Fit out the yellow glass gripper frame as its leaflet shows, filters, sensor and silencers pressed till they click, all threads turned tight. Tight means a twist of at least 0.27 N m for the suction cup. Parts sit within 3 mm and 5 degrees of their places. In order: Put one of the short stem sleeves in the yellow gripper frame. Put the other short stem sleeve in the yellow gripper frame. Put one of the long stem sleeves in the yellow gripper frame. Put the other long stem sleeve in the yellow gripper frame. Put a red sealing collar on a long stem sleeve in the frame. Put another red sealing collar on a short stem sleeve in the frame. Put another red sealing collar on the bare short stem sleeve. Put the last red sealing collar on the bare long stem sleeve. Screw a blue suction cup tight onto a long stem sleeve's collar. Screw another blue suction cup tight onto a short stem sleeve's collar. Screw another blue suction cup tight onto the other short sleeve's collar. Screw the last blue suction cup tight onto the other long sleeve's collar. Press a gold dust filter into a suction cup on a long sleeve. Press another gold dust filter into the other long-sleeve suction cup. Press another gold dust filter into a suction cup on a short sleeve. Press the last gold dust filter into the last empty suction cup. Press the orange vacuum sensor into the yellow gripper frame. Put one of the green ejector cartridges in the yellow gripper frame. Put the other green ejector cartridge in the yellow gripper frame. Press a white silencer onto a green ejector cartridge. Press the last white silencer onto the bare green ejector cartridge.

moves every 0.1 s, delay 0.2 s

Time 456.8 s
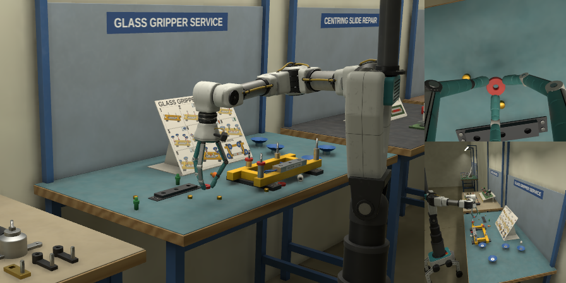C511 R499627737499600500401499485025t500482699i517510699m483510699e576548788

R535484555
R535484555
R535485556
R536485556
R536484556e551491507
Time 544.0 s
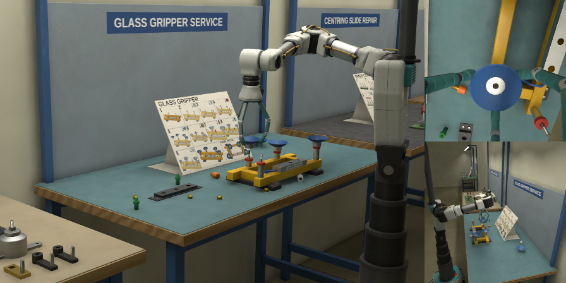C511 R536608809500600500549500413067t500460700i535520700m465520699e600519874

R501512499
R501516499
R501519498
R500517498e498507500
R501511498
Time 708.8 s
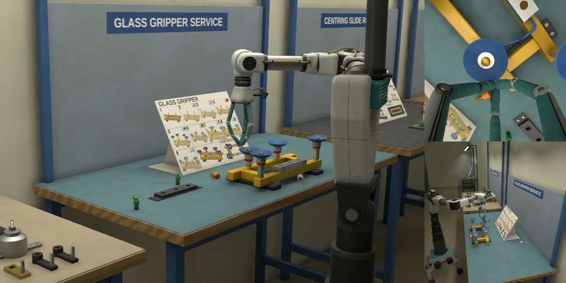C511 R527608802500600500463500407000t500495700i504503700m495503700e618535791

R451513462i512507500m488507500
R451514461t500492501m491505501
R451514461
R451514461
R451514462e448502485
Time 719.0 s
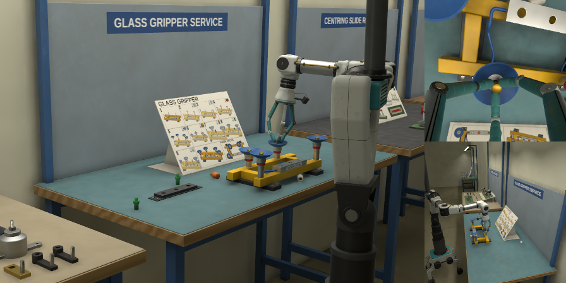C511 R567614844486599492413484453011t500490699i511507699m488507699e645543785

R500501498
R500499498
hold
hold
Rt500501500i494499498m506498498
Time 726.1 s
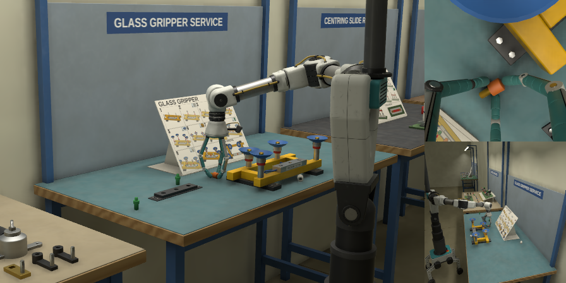C511 R507639807500600500459500409022t500483699i516509699m484510699e594541789

Rt500505498i495497498m507494497
hold
hold
hold
R501490499
R500482499500502500500
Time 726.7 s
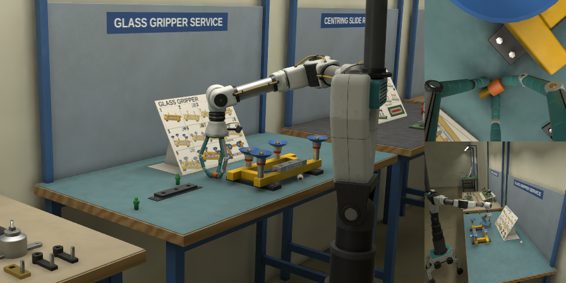C511 R507639807500600500459500409022t500483699i515509699m485510699e594541789

R497477501500510500500
R495478502500520500500
R492486503500530500500e490494498
R491493504500536500500
R491499504500539500500
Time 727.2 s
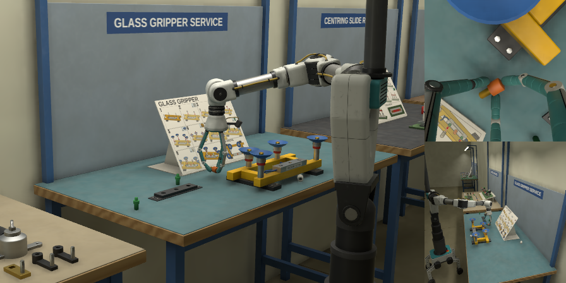C511 R506633808500600500450500413022t500483699i515509699m485510699e594540789

R491502504500540500500
R492505503500541500500
R493507503500540500500t500506499i493497498m508493497e487504497
R495510502500534500500t500507499e490503497
R496511501501526501500t500508498i492496497m509492496
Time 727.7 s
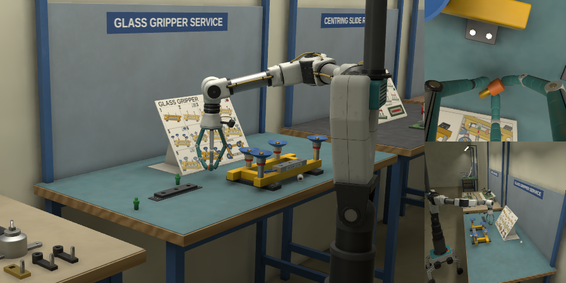C511 R502633810500600500411500454022t500483699i515509699m485510699e589539789

R498510500501516501500i491496497m510493496
R500508499
R500505499i492495498
R501504498500501500500t500505499i496497499m507495498
Rt500502500i499499500m502498500
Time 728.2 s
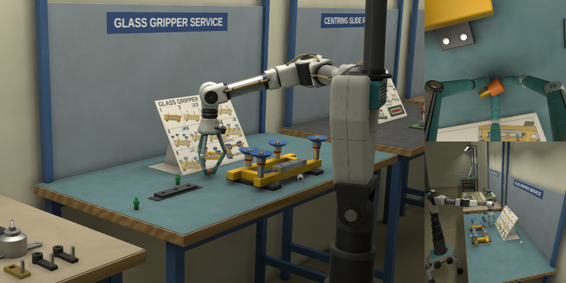C511 R500638811500600500401500489021t500484699i514509698m484509699e587541788

Rt500499500i500501500m499500500
Rt500499500i501501500m499500500
Rt500498499i501501499m499501499
R501499499t500498500i502501500m498501500
Rt500494500i505502500m496502500
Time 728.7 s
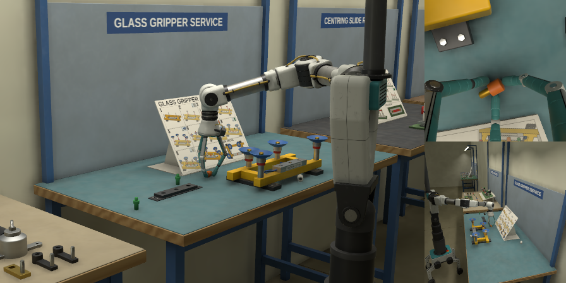C511 R500639811500600500401500490025t500482700i516510699m483510700e586541788

hold
hold
hold
hold
Ri500500501
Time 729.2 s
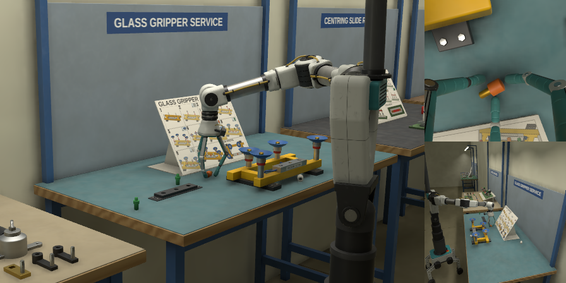C511 R500640811500600500401500490036t500476700i521512700m479512700e586541788

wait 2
R500489498
R500480498501499500500
R500475497505493498500
R500477496510486495500t500501500i498499500m501499500
R499483494515480491500i499500500
R498488493519476488500e480491494
R497491493520473485500e476490491
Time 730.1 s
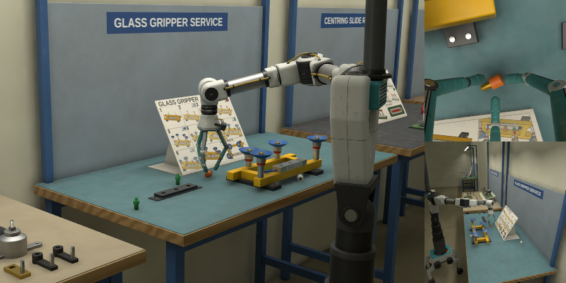C511 R500633811502600505402503483035t500476700i521512700m479512700e587539788

R498493493520473483500
R498494493519473481500
R498496493518474480500
R497498492517475478500
R497499492517476476500
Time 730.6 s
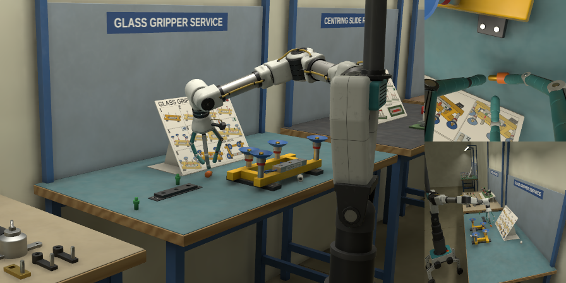C511 R500629811516592536419532452033t500477700i520512700m480512700e577535785

R498503492517478475500
R498506493516479474500e461506477
R499509495513484478500
R499509496509488483500
R500507497505493490500
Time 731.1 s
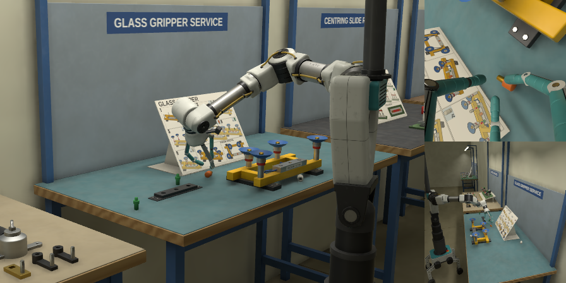C511 R499629810528572564457569441033t500477700i520512700m480512700e561536777

R500503498503497495500
hold
R501499498
R501499499500500500500
hold
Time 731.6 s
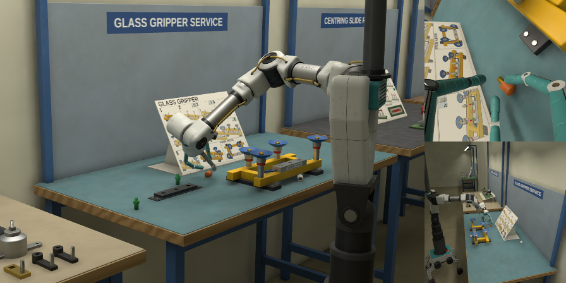C511 R499631810531561573476579444033t500477700i520512700m480512700e554538772

R501503499
R502510499e504517503
R502516499e504524503
R502519500e502522501
R501515500
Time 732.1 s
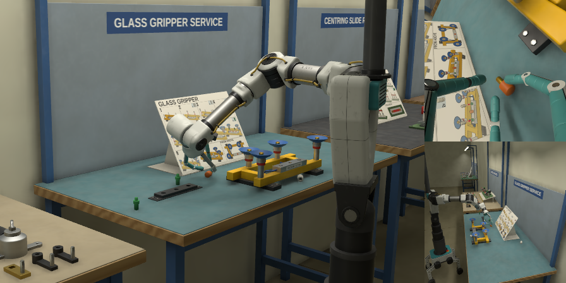C511 R499632810531561573476579444033t500477700i520512700m480512700e554540773

R500508499500500500500
hold
hold
Rt500505500i495497500m504498500
hold
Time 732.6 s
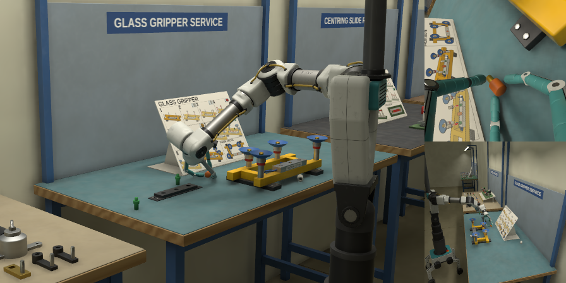C511 R499638811531561572476579444033t500477700i520511700m480511699e554546773

Rt500505500i495497500m504498500
Rt500505500i495497500m504498500
Rt500505500i495497500m505498500
Rt500505500i499500500m501500500
Rt500502499i496499498m503498498
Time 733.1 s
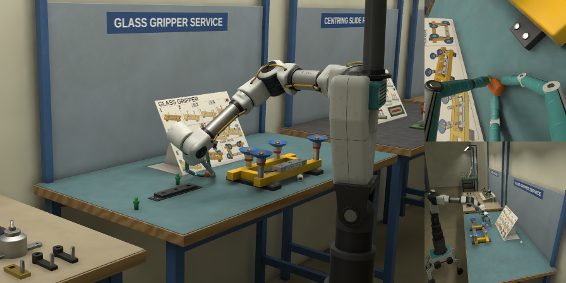C511 R499639811531562572476579443021t500484700i515508700m483509700e554546773

Rt500505498i490495496m509495497
Rt500508497i486492495m513493495
Ri487493496m513494496
Ri488495496
hold
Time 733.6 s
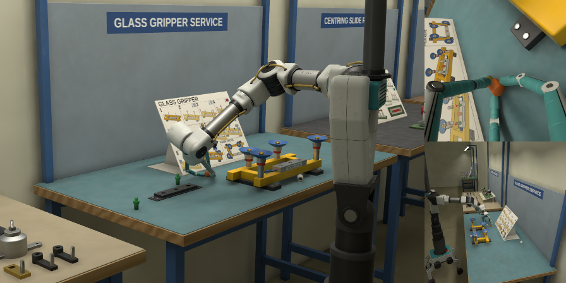C511 R499638811531562572476579443018t500486699i514506699m484508699e554546773

Rm513495496
Rt500506498i487496496
hold
hold
R501491498
R501481499
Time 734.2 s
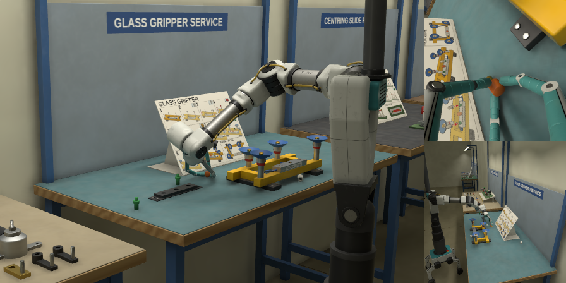C511 R499638811531562572476579443017t500487699i513506700m484508699e554546773

R504468500500501502500
R509459504499502504500
R519455515499506512500i487497496m513496496e538474523
R529457527499510521500e557476531
R537464534498515529500e574482534
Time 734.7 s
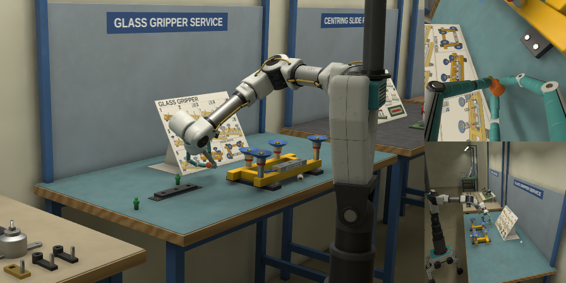C511 R501628812530563572472578443017t500487699i513506700m484508699e558541775

R541473535496518532500e581492531
R541478531495519533500e583499525
R541482526495520533500e583506519
R541483519494521532500e581508512
R541484514492522532500
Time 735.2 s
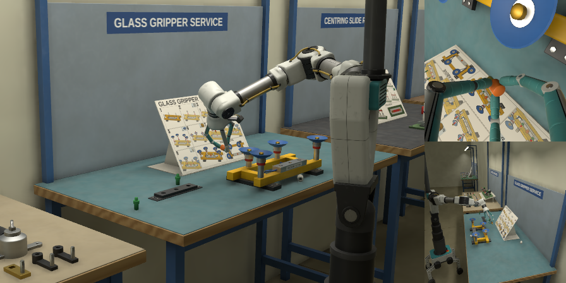C511 R516616825515576563431554452017t500488698i513507700m484509699e589534788

R541484508491523531500
R543485503490523530500
R544485497489523529500
R547486491487523529500
R550485485486524528500t500504499i486498496
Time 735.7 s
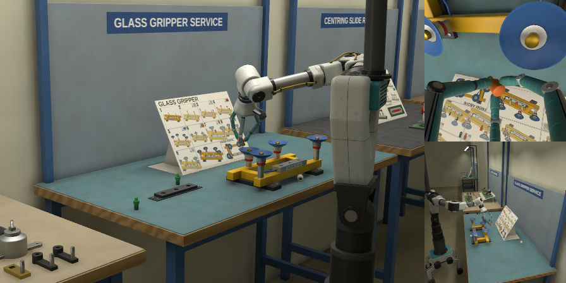C511 R533611829496586551403509477017t500488698i513507700m484509699e624538790

R553486479485524527500
R555486474484524525500e577534460
R556488470483523523500
R557492467483521521500m514496496
R556500466484518518500t500503499e562540441
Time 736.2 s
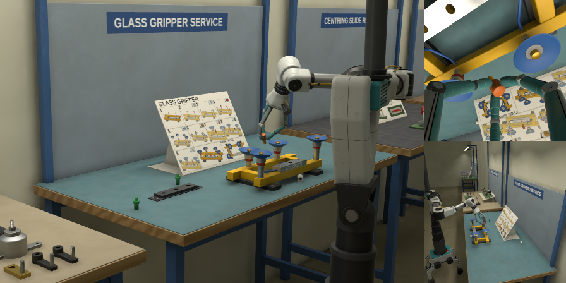C511 R554605821475589538407467516017t500488699i513507700m484509699e658549778

R550511468486516515500e553539440
R540521472488513512500e541533445
R524527481492508508500e527521460
R512526490e515512476
R504518496
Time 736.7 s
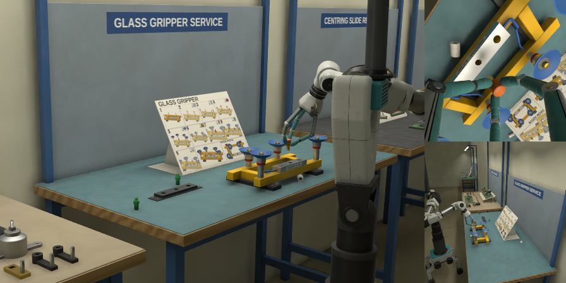C511 R574609807460588528425452546017t500488699i513507700m484509700e683566754

hold
hold
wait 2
Rt500502499m514496495
R499499499
R499499500
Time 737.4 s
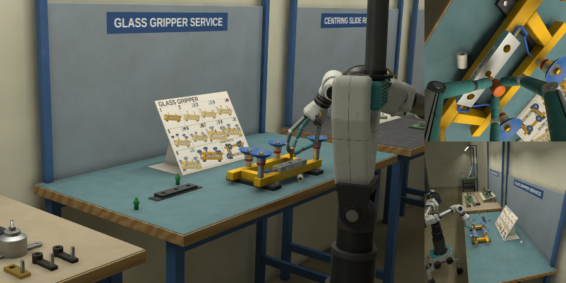C511 R576615805459587526427451548017t500488699i513507700m484509700e687569748

hold
R499499500
Rm515497496
hold
hold
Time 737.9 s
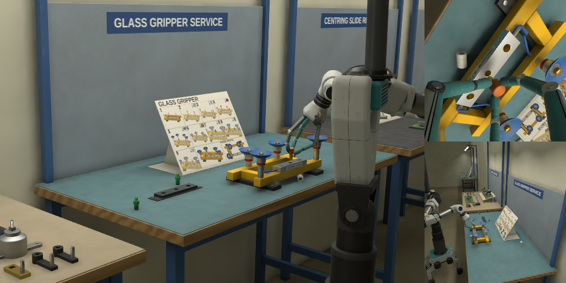C511 R576615806459587526427451548017t500487698i513507700m484509699e687569748

R499502498499501500500t500502500
R498506498498501501500
R498508498
R498509499
R499508499499500500500
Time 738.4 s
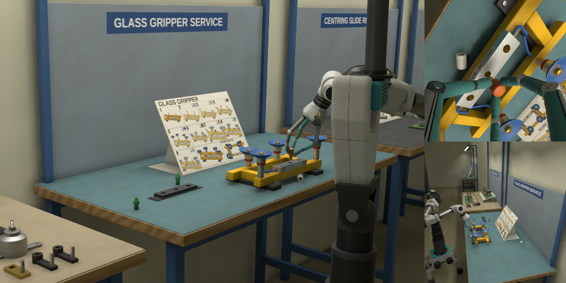C511 R575616805459588526427452549018t500487699i513507700m484510700e687569748

R499508499
R499509498e500504498
R500511498i489498497m511497497
Rt500501500i496499499m504499499
R500504499t500499500i501500500m499500500
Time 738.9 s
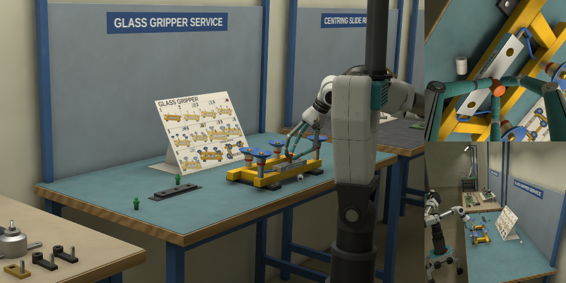C511 R575620805459588524428452550018t500487699i513507700m484510700e687569748

Rt500498500i501501500m499501500
Rt500498500i501501500m499501500
Rt500497500i502502500m498502500
Rt500494500i504503500m496502500
Rt500493501m497501500
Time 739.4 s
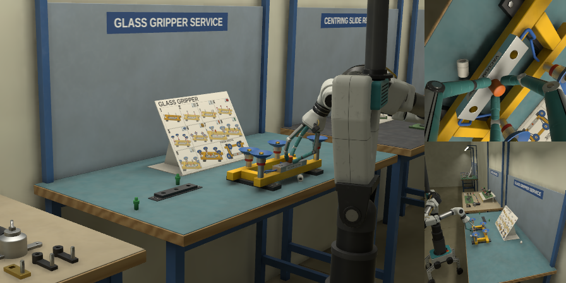C511 R575622805459588524428452550022t500486699i515508700m482510700e687570747

Rt500493501m500500499
Rt500493501i501501499
Rt500492502m502499500
Rt500492502
Rt500492502
Rt500492502
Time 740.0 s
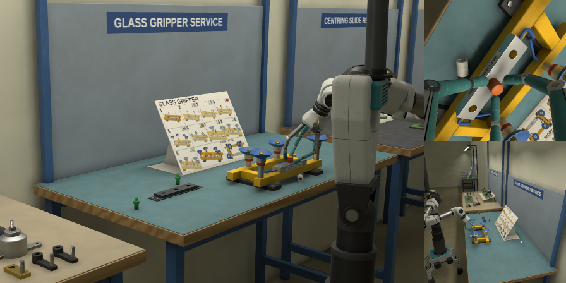C511 R575622805459588525428452550029t500481699i519511699m481511699e687569748

Rt500499500
Rt500504499
hold
R499494499
R500486499t500501500
R498481500498499495500t500505500i496498500m505497500
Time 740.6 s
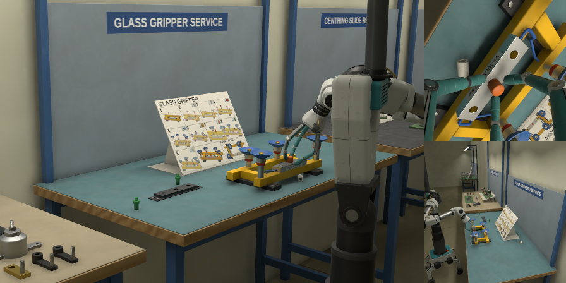C511 R575622805459588524428452550032t500477700i519511699m481511700e687569747

R496482502493499488500e477480536
R492487504488500480500t500505500e461472554
R491493505485500475500t500505500i496498500m505497500e448466561
R491496505485500474500t500505500i496498500e445463557
R492498504487500476500t500505500i496498500m505497500e445465548
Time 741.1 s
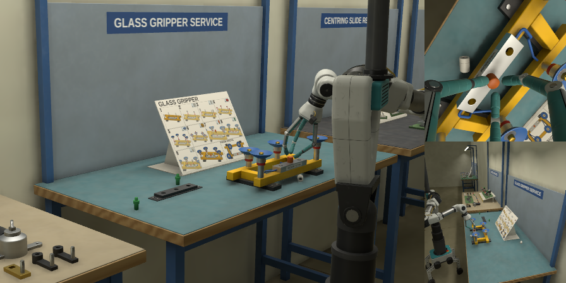C511 R575617806469593518423464552022t500482699i516509699m486508700e681564757

R494499502490500482500t500505500i497498500m505497500e457476533
R496499500495500489500t500505500i497498500m505497500
R499500498t500505500i497498500m505497500
R501502498t500505500i497498500m505497500
R501505498t500505500i497498500m503498500
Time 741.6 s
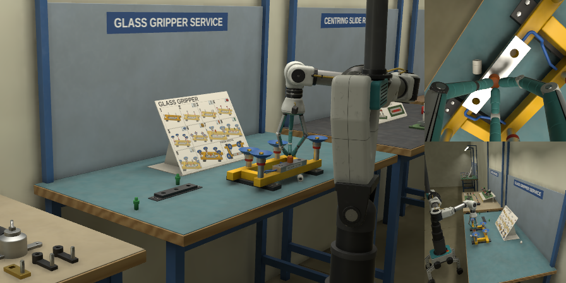C511 R574617807499600500417499556007t500491699i510506699m493504700e661551776

R501507499i497498501
R501509498i496498500
R501512498i495497500
R500513499t500508497i491495496m509494496
Rt500521491i475486487m525484487
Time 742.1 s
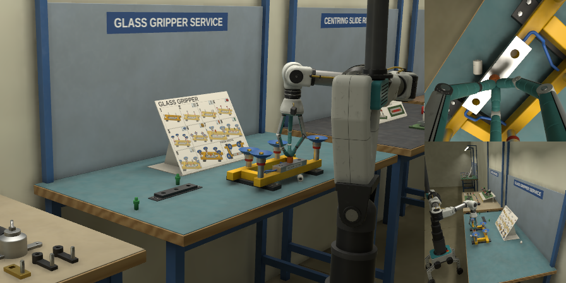C511 R574618807500600500417500556000t500494700i507504700m496503700e660551777

R500512499t500533483i460477474m540476474
Rt500537481i456474471m543474471
Rt500535482i457475472
hold
R501509500m541474472
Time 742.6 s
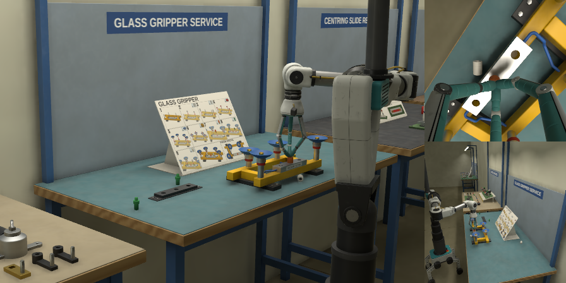C511 R573619806500600501417500556000t500497698i505502698m498503698e661551777

R501500500
R501488500
R501469500
R498450497
R489443489500499500500t500492506i505514509m482496510e486495508
R477447481t500477513i522525518m463506521
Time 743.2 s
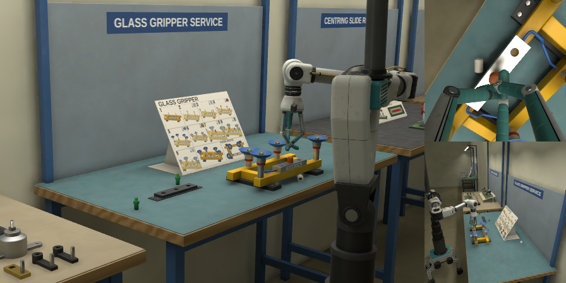C511 R574613807500600500417500556041t500520687i483477683m533496681e661550777

R464463472500498500500i520524516
R454481465500497500500t500483507i513518509m473507512
R448497460500495500500t500487503i507514503m478502506
R446505459500495500500t500480503i513518503m472506506
R446510459500495500500t500475503i517521503m467508506
